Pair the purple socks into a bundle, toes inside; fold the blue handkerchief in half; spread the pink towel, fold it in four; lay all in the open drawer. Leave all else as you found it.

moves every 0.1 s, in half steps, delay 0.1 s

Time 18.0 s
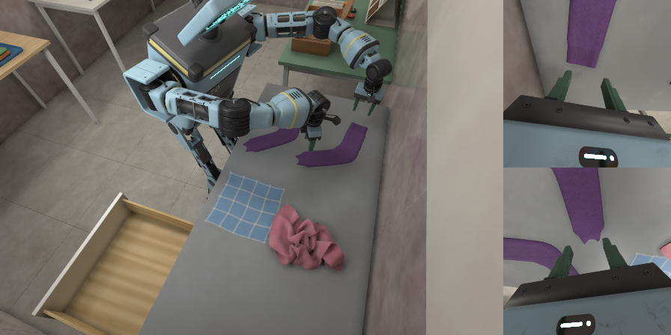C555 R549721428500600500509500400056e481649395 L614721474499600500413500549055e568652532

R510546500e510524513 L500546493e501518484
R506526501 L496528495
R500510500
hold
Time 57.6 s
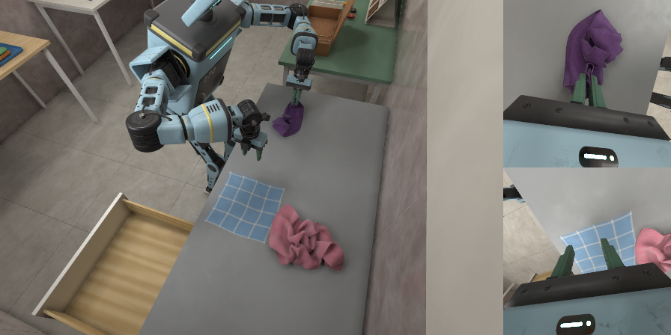C555 R491709404500600501588500453050e418644380 L541727495484590459407500537007e547674594

L483484477521520489500
L479482468528526485500
L475482466530528484500
L469486467529530482500
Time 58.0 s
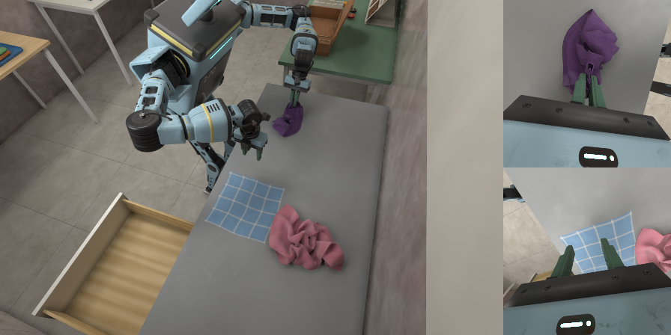C555 R491709404500600500588500453050e418644380 L538725491486596474412501548007e550670582

L465492469527530479500
L464498469525532478500
L460504471523532479500
L458512472520530478500
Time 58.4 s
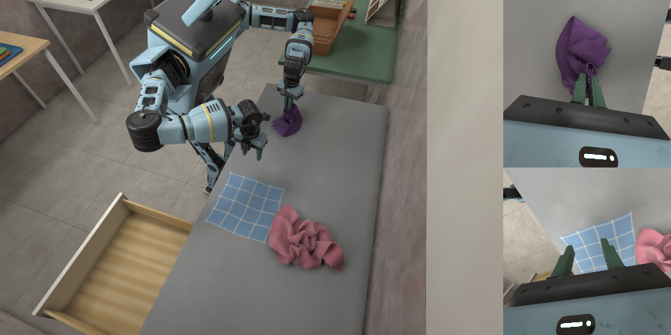C555 R491709404500600500588500453050e418644380 L531723484497600496426501567007e550665561

L458518472520526478500e476484411
L459526474518522479500
L460532476515518481500
L466538479511512483500
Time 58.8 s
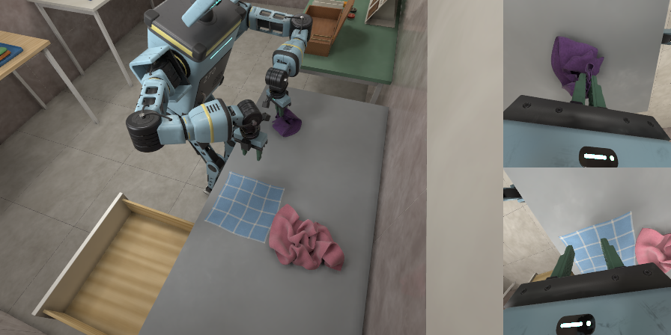C555 R491709404500600500588500453050e418644380 L522727478514598510441500581007e545662542

L471538484509508484500
L480536488509504486500
L484534491506502490540
L490522494503500494540
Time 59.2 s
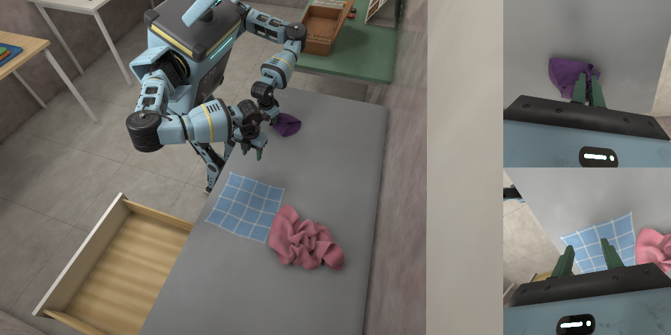C555 R491709404500600500588500453050e418644380 L515735474527595517446500584007e539665530

L493502495502500499540
L494478497497500506540
L491458496492500511540
L496442500490500515540
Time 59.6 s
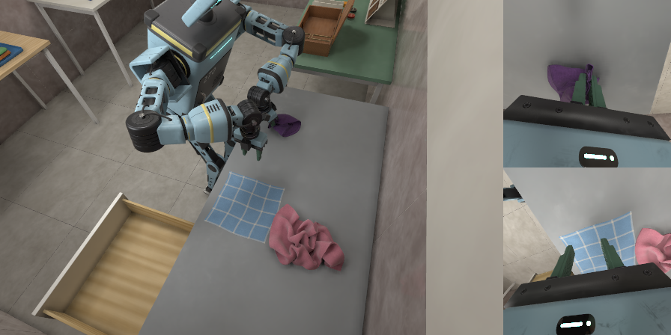C555 R491709404500600500588500453050e418644380 L514737473528594518446500584007e537666528

L505436509489500517540e527468542
L526446536491492514537
L546460562493482508517
L558472576495478507500
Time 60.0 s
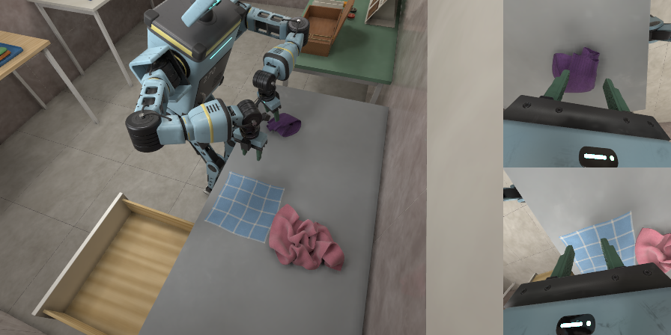C555 R491709404500600501588500453050e418644380 L515723476517598511444501583070e543660537

L562476578495480507495
L562480578494480505500
L562480578494480505495e517486609
L560480579496480505500
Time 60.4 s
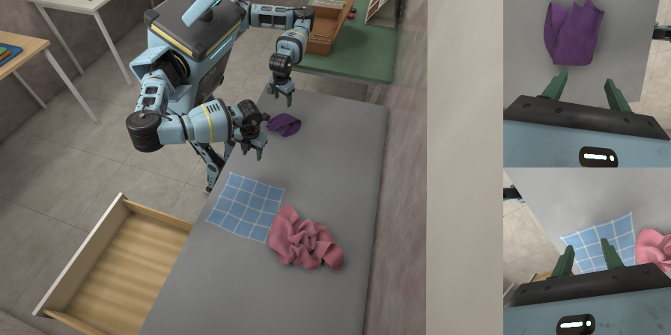C555 R491709404500600501588500453050e418644380 L528718493511599508432502573068e550659560

L561480581496480505495
L563480580497480506500
L562480578495480507495
L562480578494480505500
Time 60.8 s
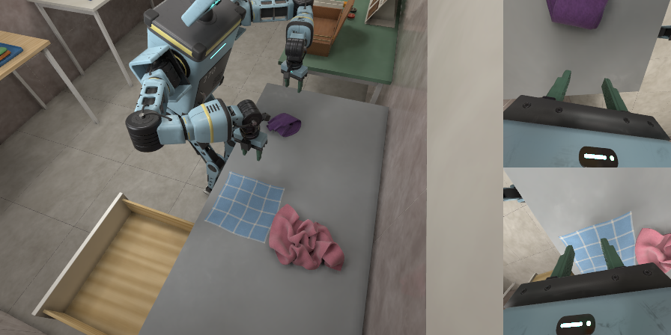C555 R491709404500600501588500453050e418644380 L541713510506600505422501562058e551657583

L562480578496480505496e478490586
L559480573496482505500
L550484564496484505500
L529490539
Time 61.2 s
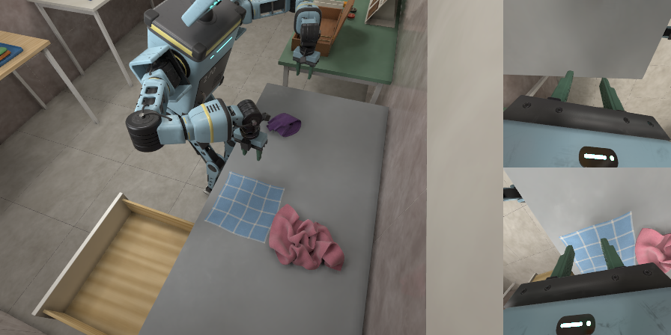C555 R491709404500600501588500453050e418644380 L554709527501600501414500550049e546656603

hold
hold
hold
hold
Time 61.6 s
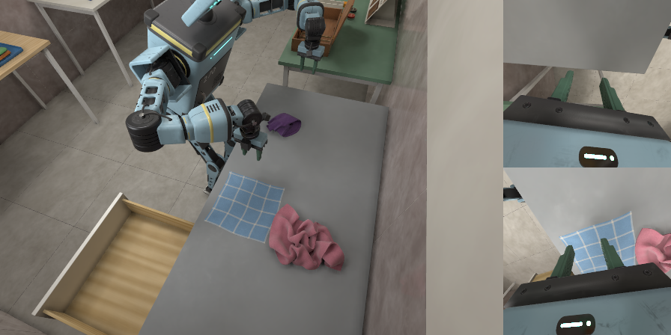C555 R491709404500600501588500453050e418644380 L558707531500600500412500547049e544656607

hold
B500499499
B501497498
B503493496
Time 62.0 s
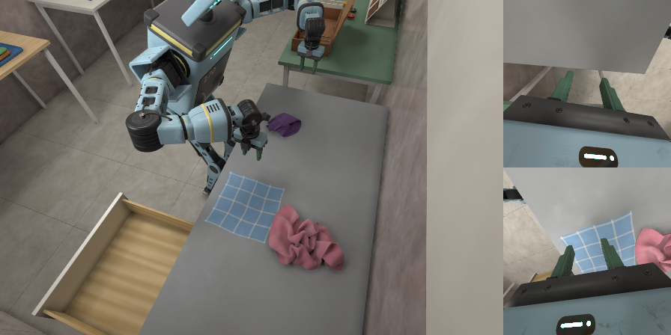C555 R491709404500600500588500453050e418644380 L558707531500600500412500547049e544656607

B505489493
B506486490
B507483488
L500500500 B508479486
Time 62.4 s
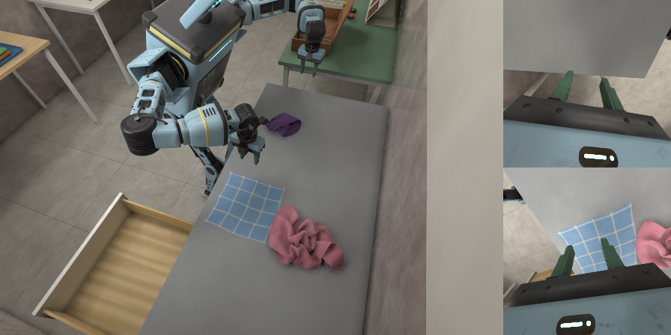C555 R489709400500600500588500452050e415644375 L558707526500600500413500549049e545656600

B509476484
B510473482
B511471480
B512469478
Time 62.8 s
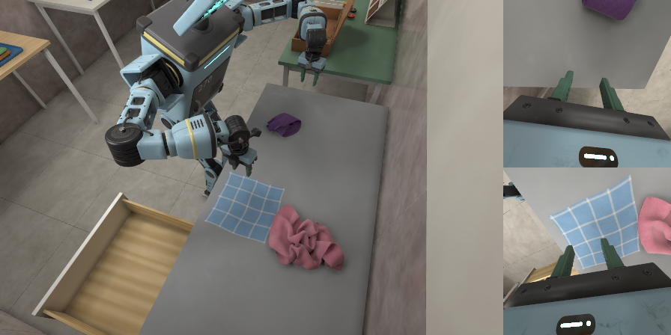C555 R481709385500600500585500448050e406644365 L556707507500600500415500553049e547656584

B512467477
B513465476
B514463475
B514462474
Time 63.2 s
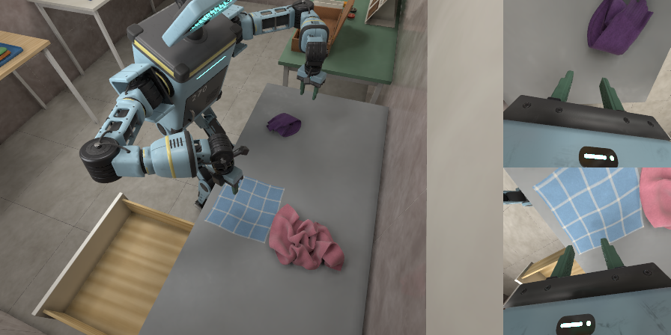C555 R469709366500600500581500442050e393644352 L553707483500600500419500559049e549656560

B514461473
B515460473
B515460473
B514461473
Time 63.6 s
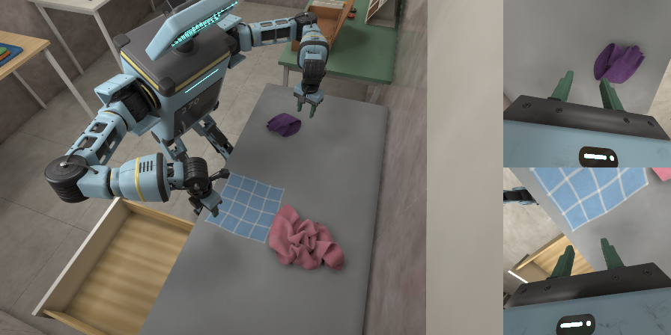C555 R454709346500600500576500435050e377644337 L547707455500600500424500565049e549656532

B514461473
B514462474
B514464475
B513466476
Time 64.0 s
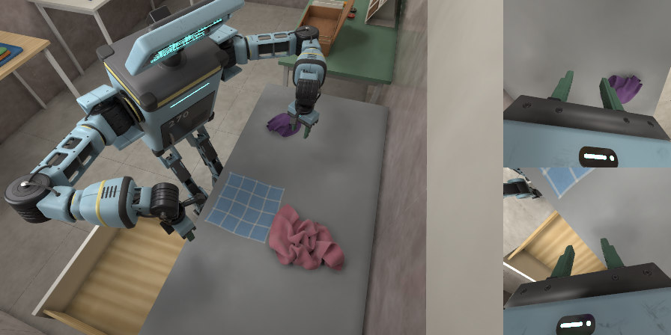C555 R439709328500600500572500430050e359644324 L539707431500600500429500570049e547656505

B513467477
B512468479
B511471481
B510474482
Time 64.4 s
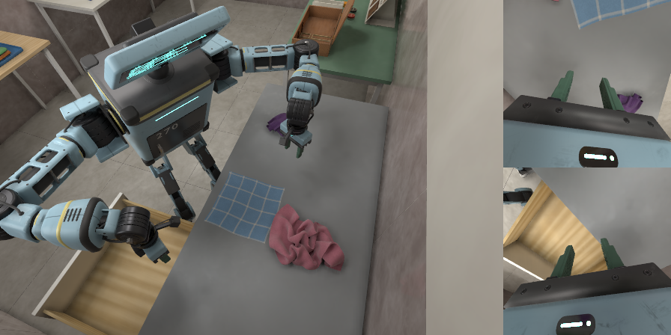C555 R421709310500600500566500425050e344644314 L529707405500600500435500576049e543656481

B509477484
B508480486
B506483488
B505486490
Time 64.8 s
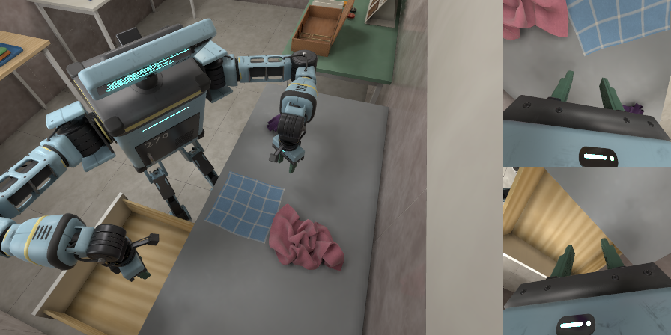C555 R409709300500600501562500422050e332644307 L522707389500600500438500579049e540656464

B504490493
B503494496
hold
hold
